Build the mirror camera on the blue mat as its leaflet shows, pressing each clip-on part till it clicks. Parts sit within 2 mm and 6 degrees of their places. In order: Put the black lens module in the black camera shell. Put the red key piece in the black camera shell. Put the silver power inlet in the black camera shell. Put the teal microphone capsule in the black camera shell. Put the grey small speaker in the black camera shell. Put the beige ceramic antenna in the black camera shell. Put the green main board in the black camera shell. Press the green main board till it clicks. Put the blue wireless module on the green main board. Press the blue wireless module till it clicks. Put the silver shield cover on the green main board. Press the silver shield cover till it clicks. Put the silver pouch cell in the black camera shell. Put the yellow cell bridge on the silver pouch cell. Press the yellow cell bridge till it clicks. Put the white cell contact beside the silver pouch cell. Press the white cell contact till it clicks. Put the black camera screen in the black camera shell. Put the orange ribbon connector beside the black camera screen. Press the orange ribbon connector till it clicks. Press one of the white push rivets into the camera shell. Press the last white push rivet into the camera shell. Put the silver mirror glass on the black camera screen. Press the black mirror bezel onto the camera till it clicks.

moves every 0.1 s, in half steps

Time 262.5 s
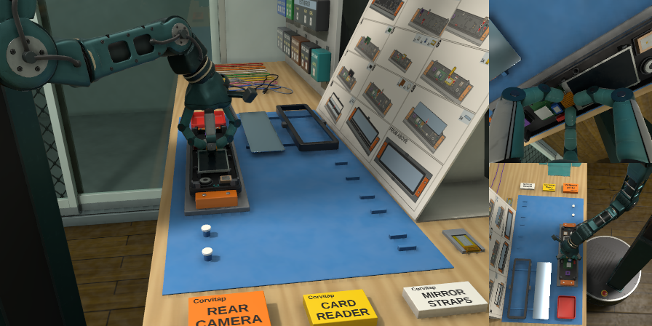C524 R482579453501600495420498440020t500479637i513507633m483510636e423519396

Rt500499500i501501500m499500500
Rt500498500i502501500m498501500
R500500500t500497500i503502500m497502500
Rt500497500i503502500m497502500
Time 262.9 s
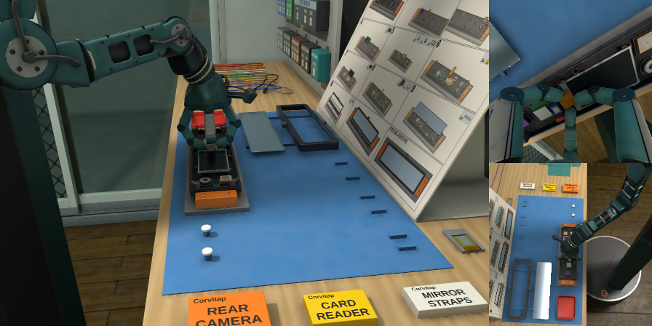C524 R482579453501600495420498440024t500477637i514508633m481511636e423519396

Rt500497500i505503501
Ri505503502m498501500
Ri505503502
Ri503502502
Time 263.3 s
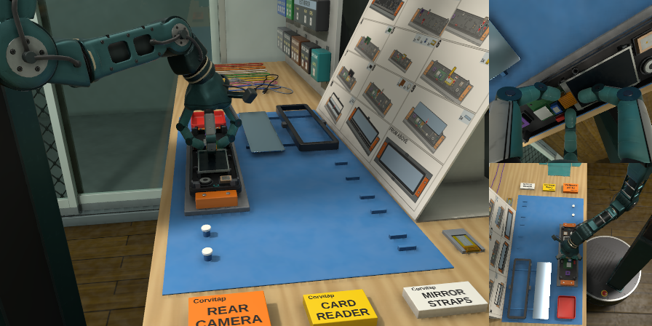C524 R482579453501600495420498440032t500474637i520511635m478512636e423519396

R500498500t500501499
Rt500501500
R500496500
R500494500
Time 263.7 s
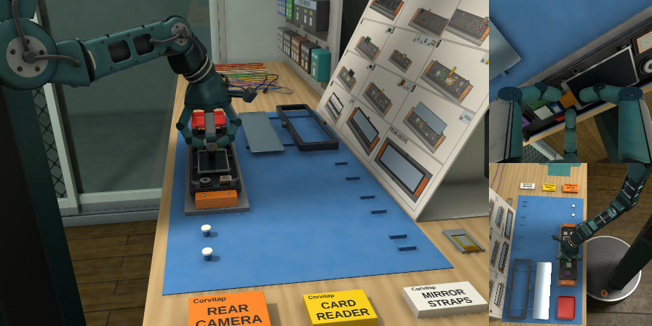C524 R482579453501600495420498440033t500475637i521512636m478513636e423519396

R500490500
R500490500
R498494499
hold
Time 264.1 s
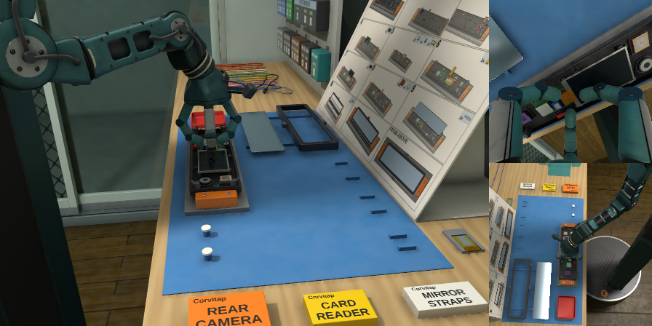C524 R482577453501600495420498440033t500475637i521512636m478513636e423519396

hold
hold
R501500503502500501500t500505499i496498500m504498500
R501500506504500500500
R502500508506500501500t500505500i496498500m504498500
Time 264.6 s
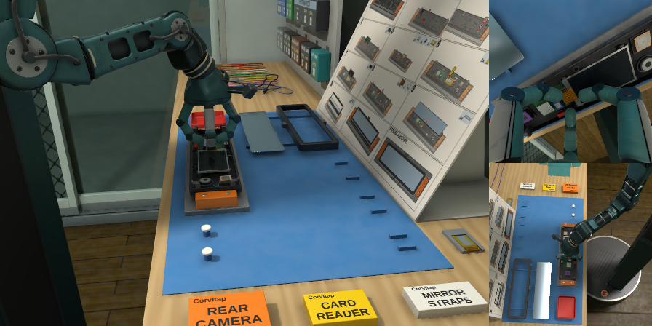C524 R482577454501600497420499440027t500479636i519511636m480511636e423519396

R501500510506500501500t500503500i496498500m504498500
R502498508t500503500i496498500m504498500
R501494503502500501500t500503500i496498500m504498500
R500496500t500504500i496498500m504498500
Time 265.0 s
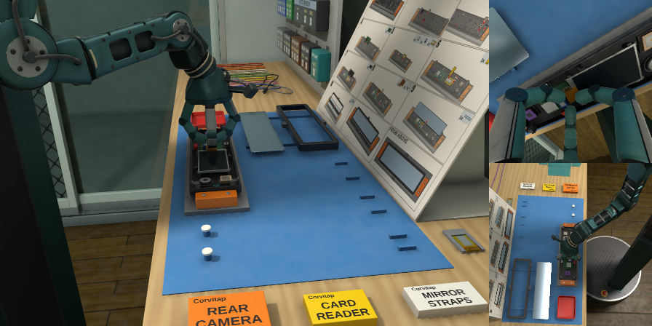C524 R482577455500600500420500440019t500482636i515509636m484509636e423519396

R500502500t500504500i496498500m504498500
R500504500t500504500i496498500m504498500
R500504500t500504500i496498500m504498500
R500504500t500504500i496498500m504498500
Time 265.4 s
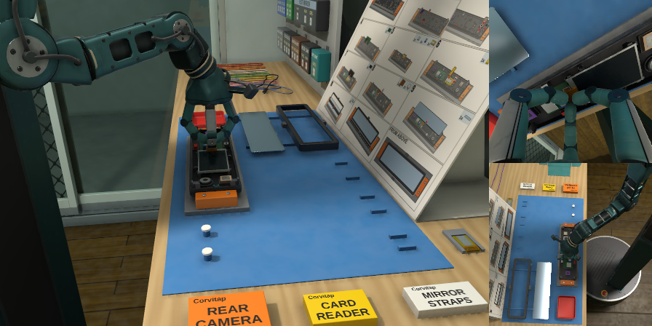C524 R482577455500600500420500440008t500488636i510506636m489506636e423519396

R500506500t500504500i496498500m504498500
Rt500504500i496498500m504498500
R500504500t500504500i496498500m504497500
R500508500t500500499i499499499m501499499
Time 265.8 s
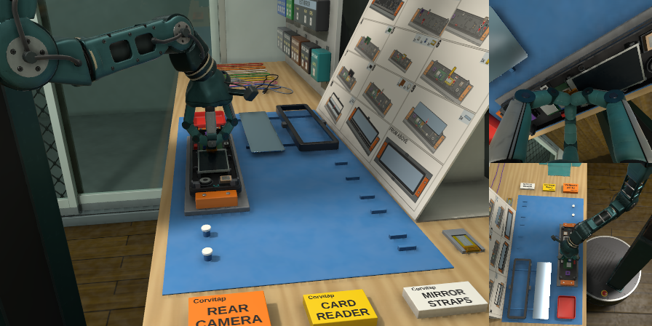C524 R482578455500600500420500440000t500492637i507504637m492504637e423519396

R500512500t500503498i496498497m504498497
R500516500t500504497i494497496m505497496
R500518500t500506496i491495494m509495494
R500522500t500507496i490494493m510494493
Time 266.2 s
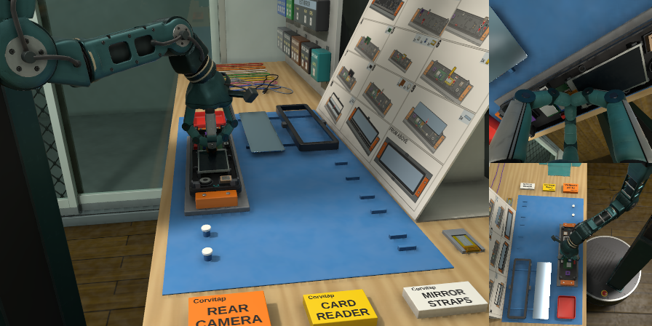C524 R482579455501600500420501440000t500493636i507504636m492504636e423519396

R500524500
R500524500
R498524499m509495495
hold
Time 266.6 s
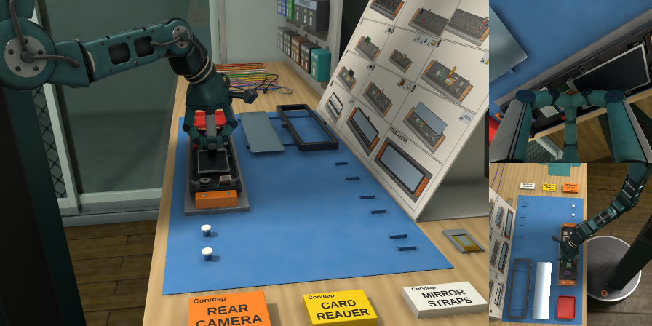C524 R482579455501600501420501440000t500493635i506504635m493504634e423519396

hold
R498516499t500504498i493496496m507496496
R498506499t500497500i500500499m500500499
R498492499t500489501i508505501m492505501
R500476500t500487503i511507502m489506502
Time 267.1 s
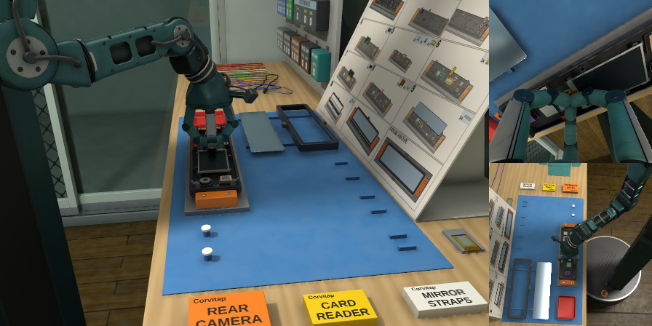C524 R482579455500600500420500440003t500489635i508505635m492505634e423519396

R501468498t500490502
R499472497
R498482499
R500488500
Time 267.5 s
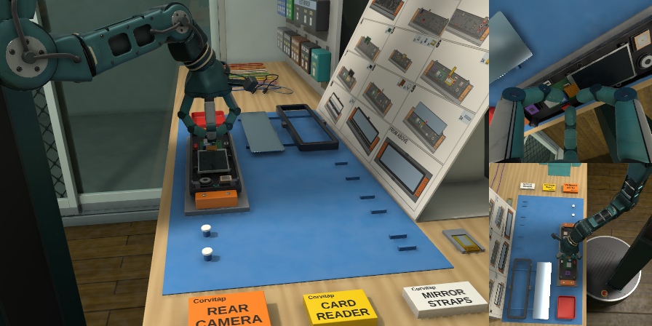C524 R482573455500600500420500440023t500480637i517510637m483510636e423519396

hold
hold
hold
R500500493500506500500
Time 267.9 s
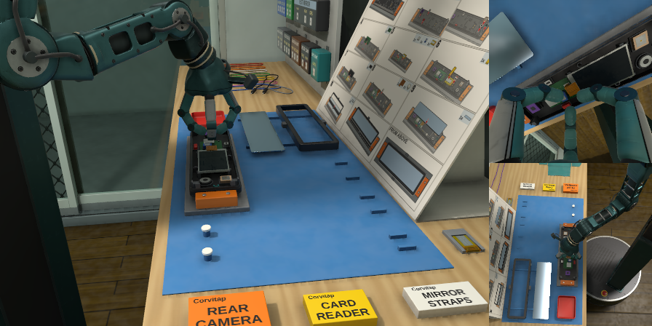C524 R482572455500600500420500440024t500479637i517510637m483510636e423519396

R501500484500514500500
R503502473500524500500
R504502460500532500500
R507502448500544500500
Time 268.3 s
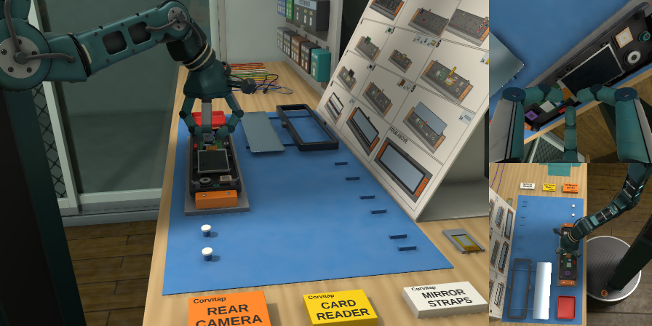C524 R482572449500600500411500454024t500479637i517510637m483510636e421519394

R510502438500554500500
R510502428498558499500
R511502422498562499500
R508502420498564499500
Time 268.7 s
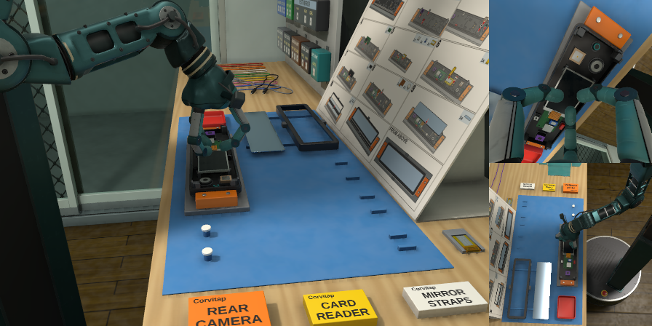C524 R484573434500600501400500497024t500479637i517510637m483510636e416518391

R504502418498564499500
R504502418499562502500
R505502416499562502500
R505504416497564501500
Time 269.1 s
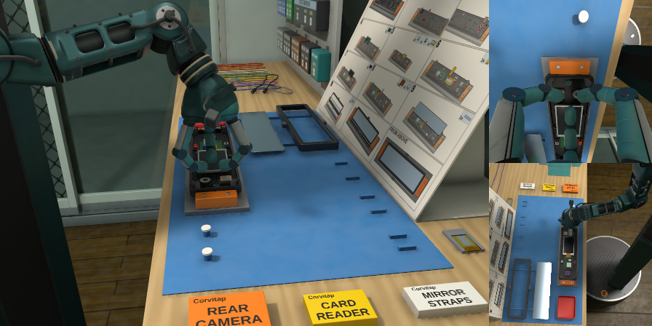C524 R485573418500600501408499538024t500479637i517510637m483510636e412518391

R504504418497562501500
R503502424498558499500
R500502432498552499500
R497508441497544501500
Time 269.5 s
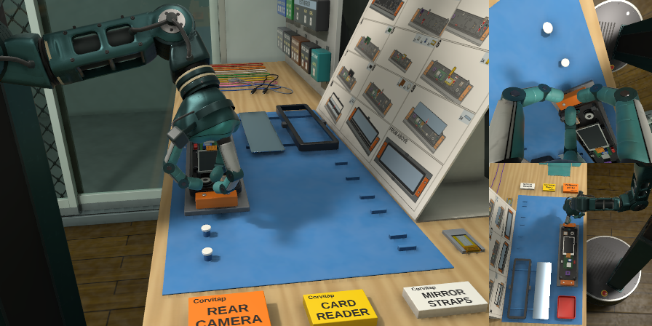C524 R486574399501600501438500578024t500479637i517510637m483510636e411518395

R493512451497538501500
R493514462497530501500
R495512471499524502500
R497508479500516500500
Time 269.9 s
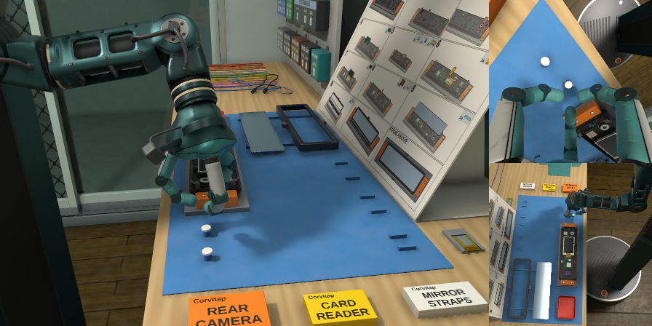C524 R484576390500600500459500591024t500479637i517510637m483510636e412518397

R499506487498510499500
R499504494
hold
hold
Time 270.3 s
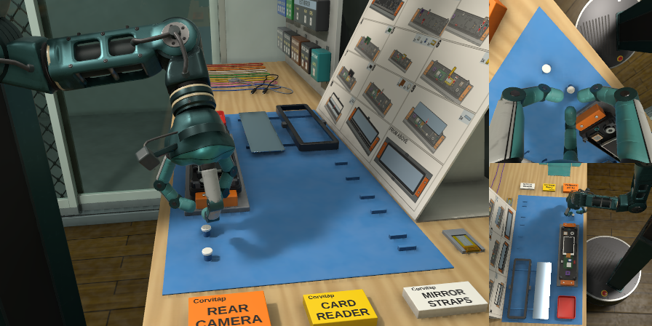C524 R484577388500600500463500593024t500479637i517510637m483510636e412518397

R500506500
R502514501
R502522501
R501528503
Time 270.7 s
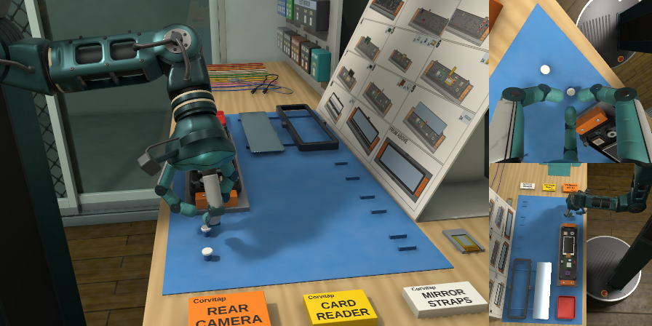C524 R484579388500600500463500593024t500479637i517510637m483510636e412518397

R501528503
R502522501502502501500
R500514500
R500510500500500500500
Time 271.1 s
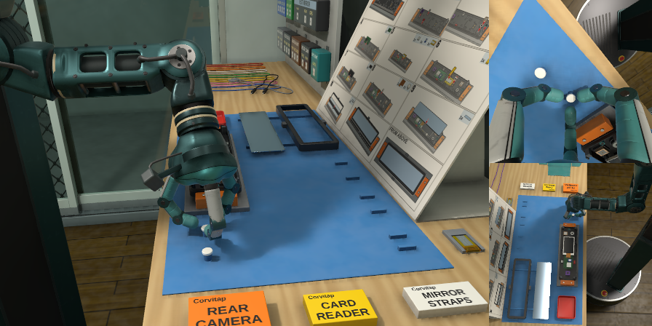C524 R485585389500600500463500593024t500479637i517510637m483510636e413518397

hold
hold
hold
Rt500506500i495497500m504497500
hold
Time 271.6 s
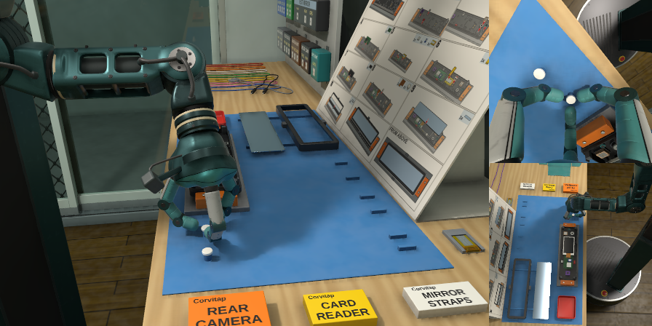C524 R485586389500600500463500593022t500481637i517510637m483510637e413518397

Rt500506500m504497500
Rt500505500i495497500m504497500
Rt500504500i495497500m504497500
Rt500505500i495497500m505497500
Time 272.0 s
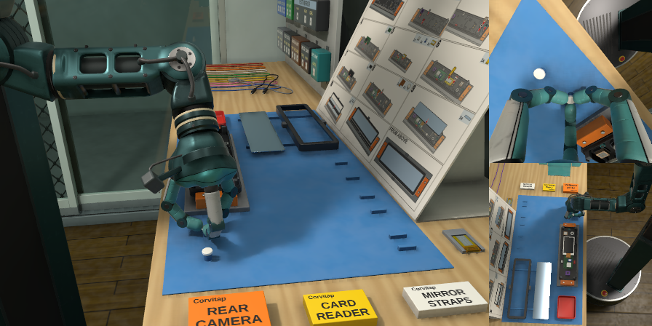C524 R485586389500600500463500593010t500487637i511507638m488507637e413518397

Rt500501498i497499497m502499498
Rt500503496i495497495m505497495
R500498500
R500488500
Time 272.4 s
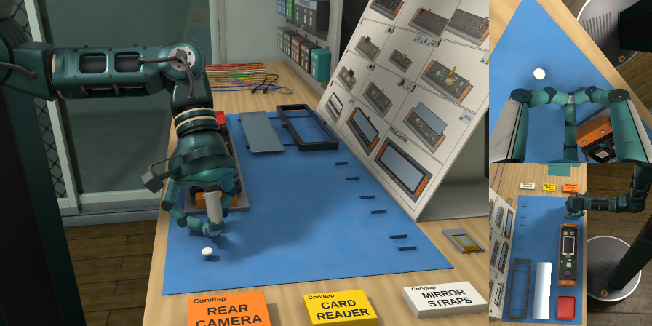C524 R485585389500600500463500593009t500488636i511506637m488507637e413518397

R500472500m506497496
R499456502
R501448517t500503498
R505448545500498500500
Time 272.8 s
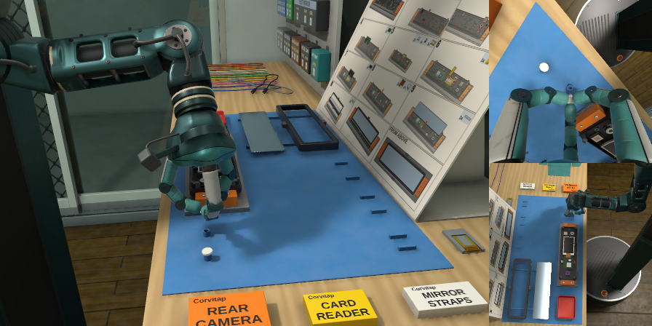C524 R484577390500600500463500593009t500488636i511506637m488507637e413518397

R509460572500496500500
R512478590499496502500
R513492600501496503500
R511498603502496501500
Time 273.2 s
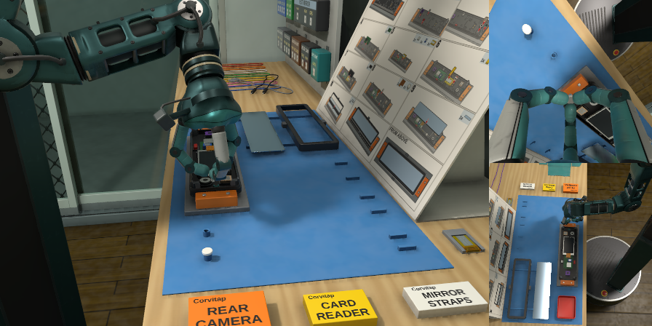C524 R487571408500600499461501592009t500488636i511506637m488507637e420519396

R511502603502496501500
R512502602502496501500
R511500596502496501500
R510500586502496501500
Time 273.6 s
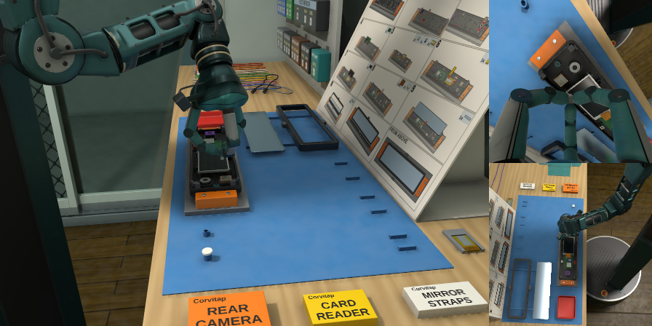C524 R489571428500600499458501591009t500488636i511506637m488507637e432519404

R509502576502496501500
R507502564
R505508548502498501500
R504518531
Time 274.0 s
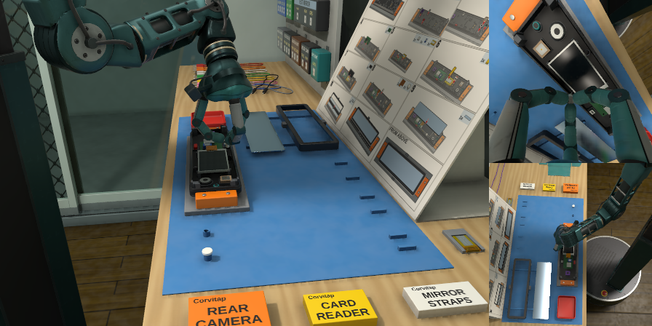C524 R491572445500600499456501590009t500488636i511506637m488507637e438517412

R502520515
R501518506
R501512503
hold
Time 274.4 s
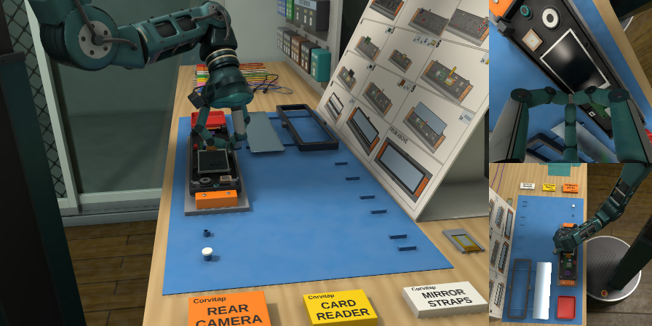C524 R491576447500600500455500590009t500488636i511506637m488507637e439517414

hold
hold
R500504500
R500508500
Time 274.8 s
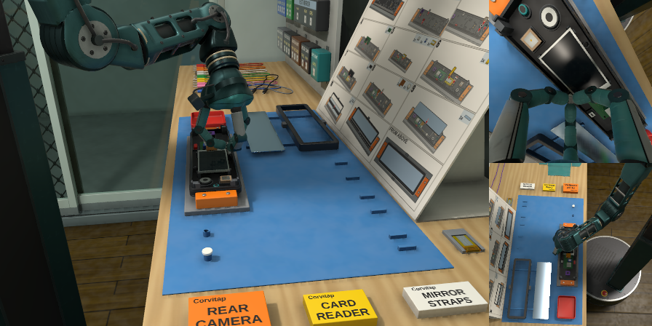C524 R491576447500600500455500590009t500488636i511506637m488507637e439517414

R500510500
R500512500
R500510500t500502499i494497496m506496495
R500508500
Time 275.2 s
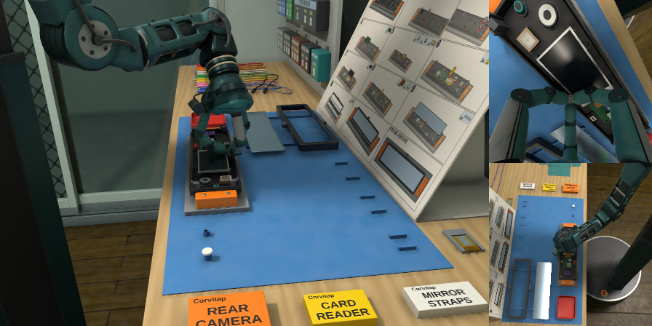C524 R491578447500600500455500589009t500488636i511506637m488507637e439517414

hold
hold
R500508500
R500512500
R500516500
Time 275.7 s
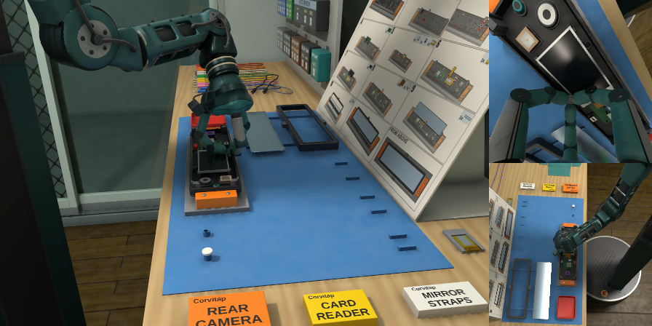C524 R491579447500600500456500590010t500487636i511506636m488507636e439517414

R500520500
R500522500
R500522500t500504499m505497498
hold
R500520500
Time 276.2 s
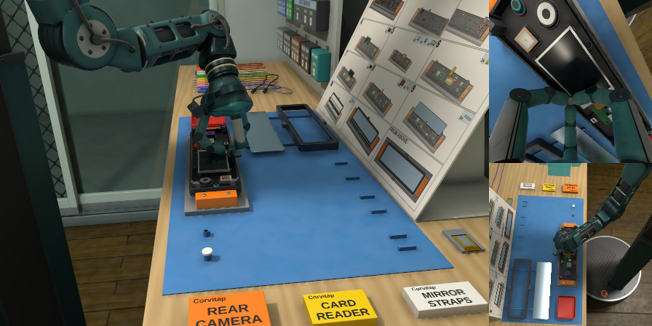C524 R491579447501600500456500590010t500487635i511507635m488507635e439517414

R500512500
R500504500
R500498500
R500494500
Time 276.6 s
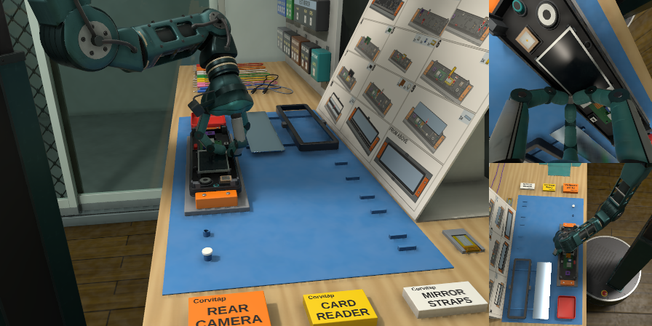C524 R491579447500600500455500590009t500488636i511506637m488507636e439517414

R500494500
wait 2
Rt500502499i497498498m503498498
R500500500t500500499i500500499m500500499
Rt500499500i501501500m499501500
R500498500t500498500i502501500m498501500
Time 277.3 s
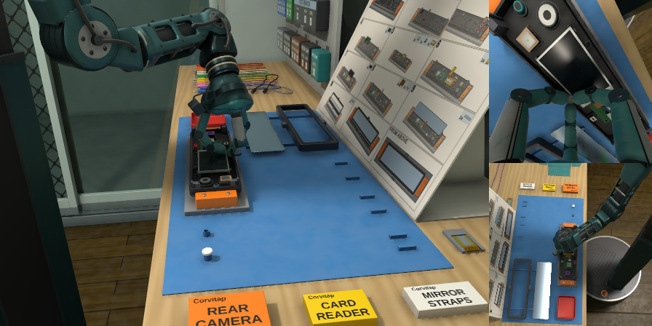C524 R491579447500600500455500590010t500487637i511506637m488507636e439517414

R500496500t500497500i503502500m497502500
R500492500t500495500i504502500
R500482500m498501500
R498476499t500498500
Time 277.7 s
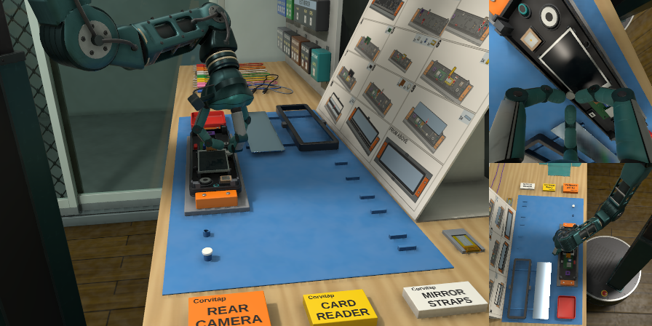C524 R491576447500600500455500590019t500482637i515509637m485509636e439517414

R498476499
R500480500
R500484500
R500490500
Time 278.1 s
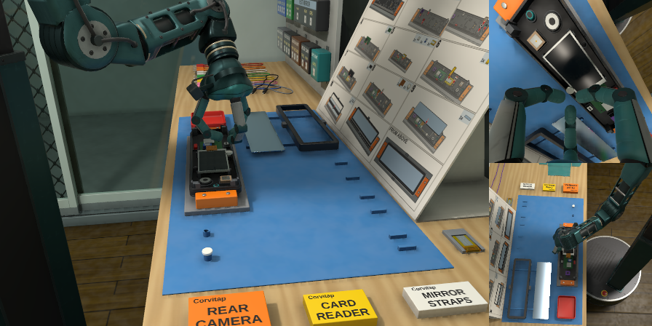C524 R491572447500600500455500589019t500482637i516509637m485509637e439517414

hold
hold
hold
R501500491t500498500i502501500m498501500
R498500480500498500500
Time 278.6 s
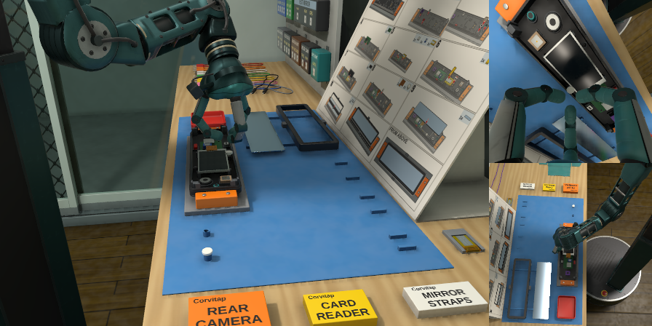C524 R491571447500600500455500589019t500482637i516509637m485509637e439517413

R497502463t500498500m498501500
R496502446500496500500
R494504426500494500500
R495504414501494498500
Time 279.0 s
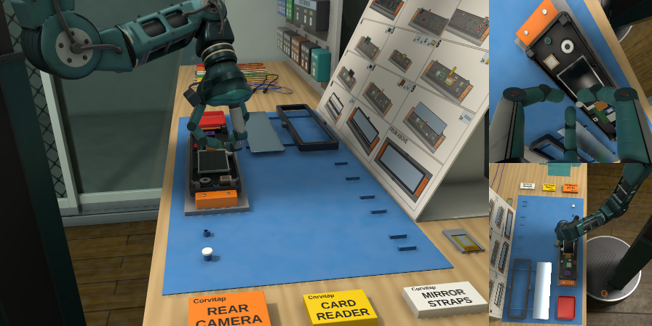C524 R490572435499600500453500588024t500480637i517510637m483510637e433518406

R494506404501494498500
R493506399498492499500
R492504396498492499500
R494504397498494499500
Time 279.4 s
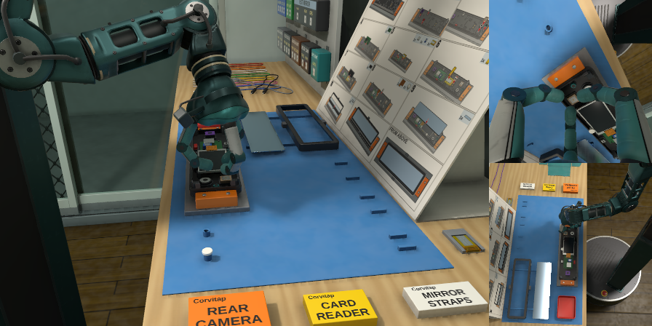C524 R489573413500600501448499585024t500480637i517510637m482510637e421519397

R493506399498494499500
R493508401498492499500
R494510407498494499500
R495512417498494499500
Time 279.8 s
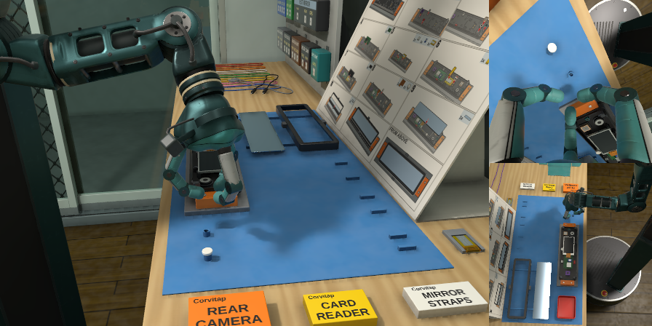C524 R487574391500600501444499583024t500480637i517510637m482510637e412518397

R497512430
R498510440498496499500
R497508451498496499500
R497506463
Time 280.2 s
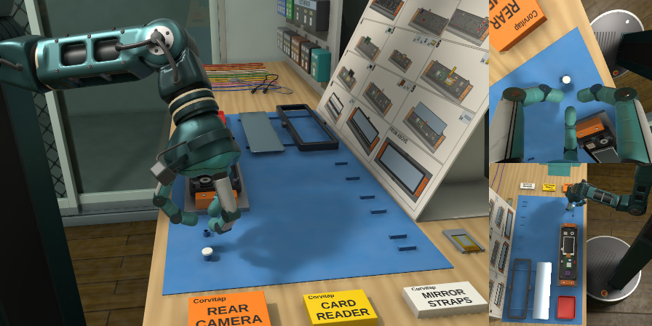C524 R486577377500600501441499581024t500480637i517510637m482510637e410518401

R497504475498498499500
R499502483
hold
R501500498
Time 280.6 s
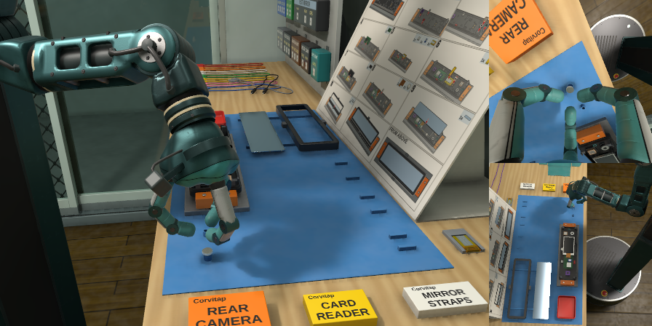C524 R486577373500600500440500580024t500480637i517510637m482510637e411518402

hold
hold
R502508501
R502514501
R502522501
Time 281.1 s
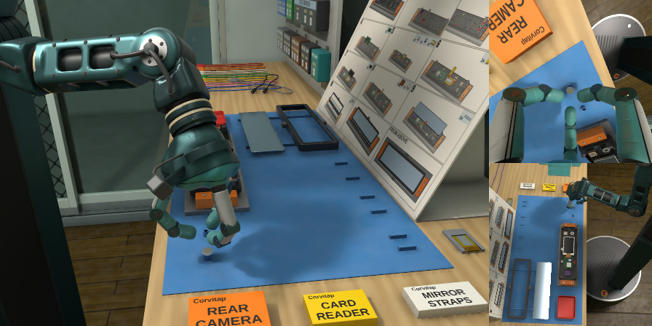C524 R486579374500600500440500580024t500480637i517510637m482510637e411518402

R502528501
R502528501
R502522501
R500516500
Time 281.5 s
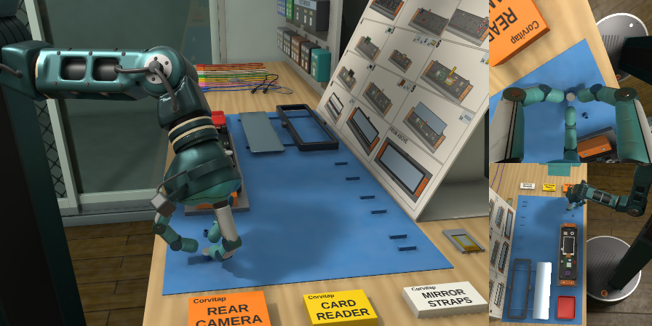C524 R486584374500600500440500580024t500480637i517510637m482510637e412518402

R500510500
R500504500
hold
hold
Rt500506500i495497500m505497500
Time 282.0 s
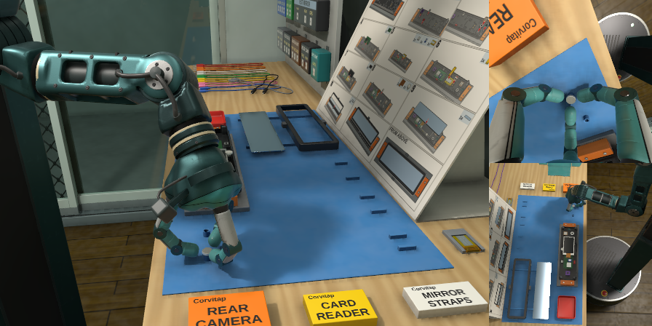C524 R486586374500600500440500580024t500480637i517510637m482510637e412518402

hold
Rt500505500i495497500
Rt500504500i495497499m505497500
Rt500504500i495497499m505497500
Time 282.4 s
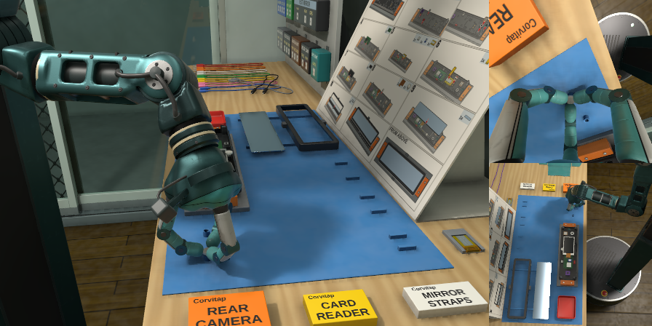C524 R486586374500600500440500580010t500487637i512507637m488507637e412518402

Rt500499500i499500500m505497500
Rt500501498i497498497m503499497
Rt500503497i495497495m504498495
R501498498i495497496
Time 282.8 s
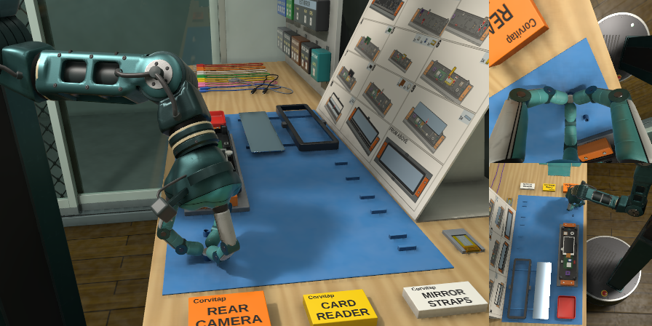C524 R486586374500600500440500580009t500486636i512507637m489506636e412518402

R501488498m504498497
R500472500i494497496
R501454503
R504450524500498500500
